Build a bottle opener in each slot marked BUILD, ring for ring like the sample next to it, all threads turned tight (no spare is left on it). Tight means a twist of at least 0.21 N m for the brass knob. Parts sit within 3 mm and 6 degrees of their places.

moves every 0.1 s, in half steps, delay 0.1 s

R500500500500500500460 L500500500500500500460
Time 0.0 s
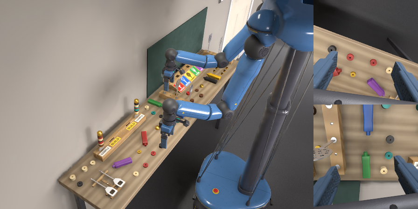C540 R529773626500600500463500407094e608725632 L523773506500600500462500407094e596737529

R503492508501496504460 L495500509500502500460
R509482521501490510460 L487500524500504500460
R518478542502478516460 L477506543498506498500
R525478565507462519464 L470518562498510498460
R529480581513446521500 L466526575498510498460
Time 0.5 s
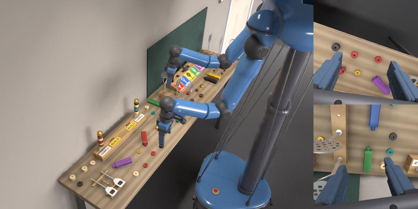C540 R532769633491600501475499403056e613728634 L519774513501600499459500409071e595737530

R532482589521430519500 L462532580496508499464
R534482586526420515500 L458534580496508497500
R533484582532418510500 L458536580496506497500
R531486579537418505500 L458536580494506497500
R528486577538418501500 L460536580493506495500
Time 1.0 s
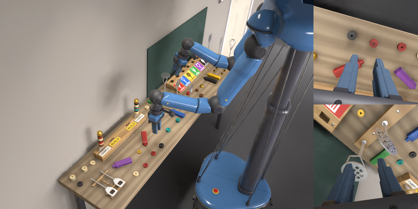C540 R541764656472596510542521412041e630735639 L509784535504600494452497412028e587735535

R528486575540418497500 L463532573495506491500
R528486575543418492500 L466530565494506487500
R530488577545420488500 L475522552494504485500
R530488577546420484500 L484514534496504484500
R533490580546422480500 L490508519498502488500
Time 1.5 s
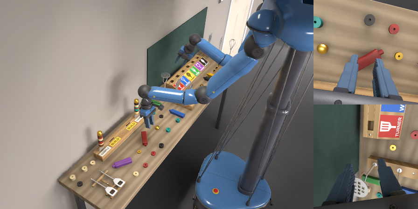C540 R549761678466591523590539480041e638738641 L500792553516598487447497415028e570726544

R533492584547424478500 L495504511499502490500
R533492584543432476500 L499502504
R533496582537444475500 L500500500500500498500
R529498571529458478500 L500500500
R522500558520472481500
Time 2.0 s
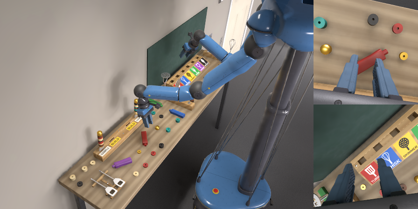C540 R558759700467587536586513549041e642738644 L499793555522597486446500416028e563721547

R516500542512482486500
R512500529509490493500
R508500515505494495500
hold
hold
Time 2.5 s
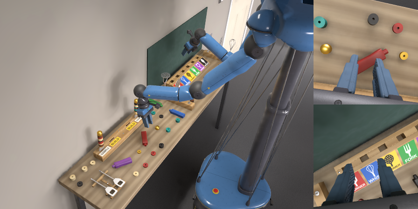C540 R561759709470587540579500561041e641738646 L499793555522597486446500416028e562721547

hold
B501502500
B503509500
B506518500
B509527500
B512535500
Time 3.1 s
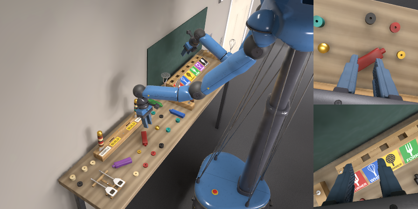C540 R558759706470587539580500561041e636738640 L496793551521597486446499416028e558721541

B514543500
B516549500
B518554500
B520558500
B521561500
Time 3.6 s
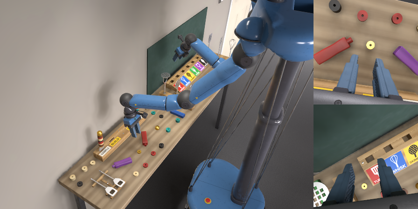C540 R542759686470587540580500561041e622738623 L479793532522597486446500416028e543721524

B521562500
B521563500
B521563500
B521561500
B520558500
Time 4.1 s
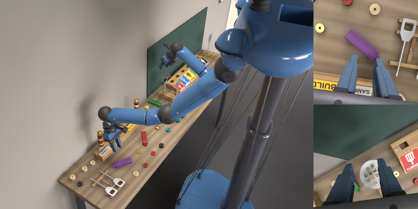C540 R515759656470587540580500561041e593738590 L453793501522597486446500416028e514721491

B518554500
B516548500
R503500504 B514541500
B511534500
B509527500
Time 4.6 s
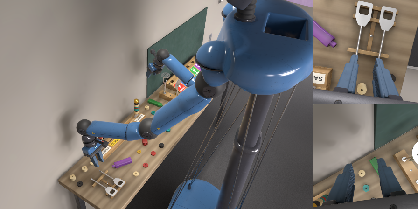C540 R497759635470587540580499561041e578738572 L435794481522597486446500416028e499721473

B506519500
B503510500
hold
hold
hold
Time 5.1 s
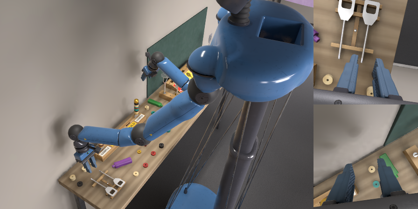C540 R491759628470587540580499561041e572738565 L429794473522597486446500416028e493721466

hold
hold
hold
hold
hold
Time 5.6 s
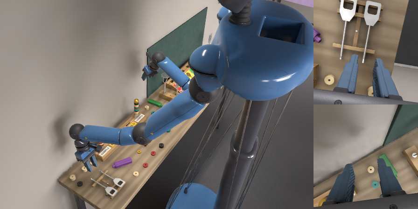C540 R492759629470587540580500561041e572738565 L430793474522597486446500416028e494721466

hold
hold
R500504500 L500504500
R500518498e500518500 L500518500e500518500
R500534498e500536500 L500534498e502538500
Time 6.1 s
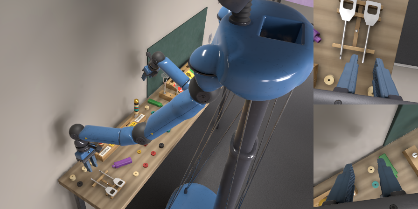C540 R492760629470587540580500561041e572739565 L430794474522597486446500416028e493722466

R500544500e500544500 L500544498e500544500
R500542502e500542500 L498544500e498540500
R500538502e500540500 L500538502e500542500
R500524500e498530500 L502524502e502534500
hold
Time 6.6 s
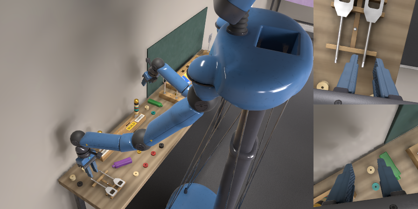C540 R492771629470587540580500561041e572749565 L429805474522597486446500416028e493731466

hold
hold
hold
hold
L505488495501500504500
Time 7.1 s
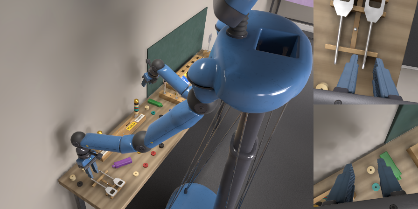C540 R492772628470587540580500561041e572750565 L430806474522597486446500416028e493733466

L515476490501500506500
L522468487500500500500
L522464485499500494500
L519472487
R500500500 L513484492
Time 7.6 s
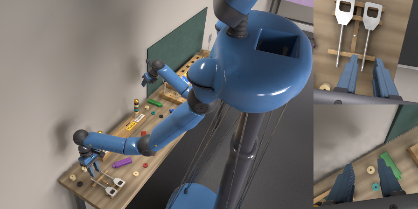C540 R492772628470587540580500561041e572750565 L434799471521597486446500416028e499737464

L506492497
hold
hold
hold
R519496508495516507500 L498514500
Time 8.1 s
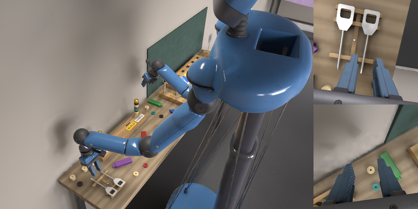C540 R492772628470587540580500561041e572750565 L435797470522597486446500416028e501738464

R539492517490534513500 L496530501
R552488525483554520500 L498534500
R559488533477570525500 L500532500
R561490534473582528500 L500526500
R561490534471588528500 L500516500
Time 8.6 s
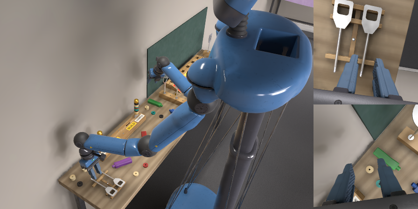C540 R504769635473588540596522516041e576751566 L434805470522596486446500416028e499737464

R561490534471588528500 L500508500
R559490535471588528500
R559492535469590528500
R557492533469592528500
R557494533471590528500
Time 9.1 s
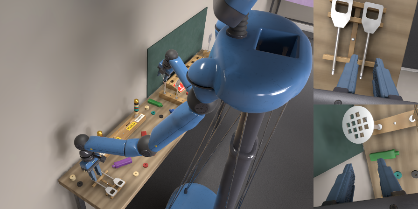C540 R521767644480592533564538433041e576750571 L434806470522597486446500416028e499737464

R555496533473590528500
R553498531471590528500
R548500530471590526500
R544502530471590526500
R542504527471590526500
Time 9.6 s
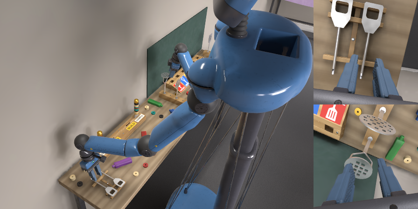C540 R534766652481595525488523403041e578749576 L434806470522597486446500416028e499737464

R540504525471590526500
R537506523469590524500
R537510523467588523500
R535518524463586523500
R529528522460586519500
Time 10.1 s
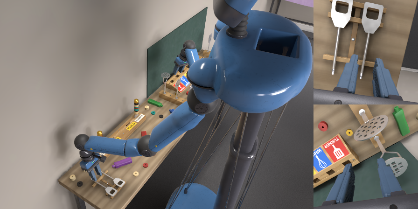C540 R545768659475596515417486447041e580748582 L434806470522597486446500416028e499737464

R521536521456584516500
R512544517456582516500
R506548513455582514500
R499552508455584512500
R495554507457586510500
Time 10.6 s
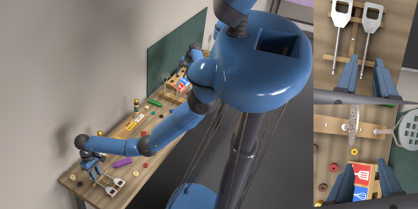C540 R550780665464593498415468541041e583745590 L434806471522597486446500416028e499737464

R493556505459584509500
R489558506461582509500
R486560504463574507500
R486558504466560504500
R490550503476542503500
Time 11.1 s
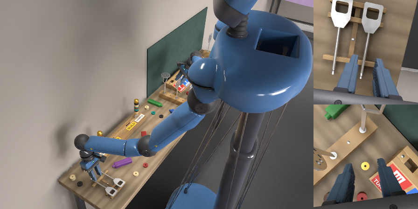C540 R547795666454588494466488593041e584745590 L434806470522597486446500416028e499737464

R492544503486524504500
R494534503494512501500
R498522500
R500510500
hold
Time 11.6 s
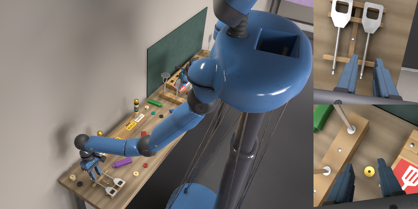C540 R545806667451587494488500599041e584744592 L434806470522597486446500416028e499737464

hold
R498516500 L505518495
R498536500 L511536492
R498544502 L515546492
R498546502 L513550492
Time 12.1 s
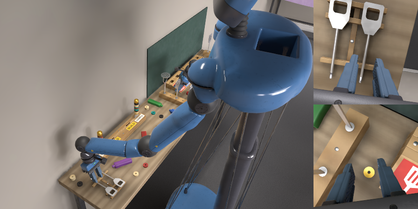C540 R545811667451587494488500599041e584744593 L436810470522597486446500416028e500738463

R500540500 L511544492
R500530500 L507532495
R500516500 L506518497
L502506498
hold
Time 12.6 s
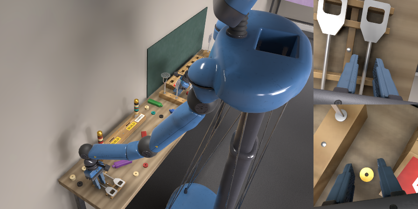C540 R544820667451587494487500599041e583742597 L438821468522597486446500416028e500738463

R502500498500500500460 L500498500500500500472
hold
R500500500
hold
hold
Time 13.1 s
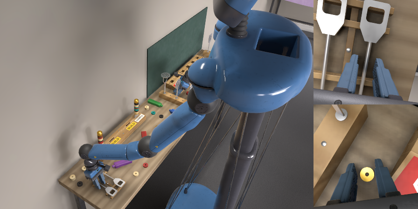C540 R545820667451587494487500599025e583742596 L438821468522597486446500416028e500738463

hold
hold
hold
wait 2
L500480502501500504500
L499460506501502510500
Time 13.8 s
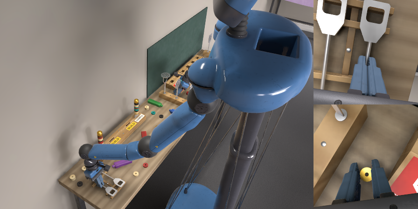C540 R544820667451587494487500599022e583742597 L438819468521597486446500416005e501739463

L502448516503502520500
L503440526502502532500
L507436541503502542500
L510434559504502548500
L514436575505504550500
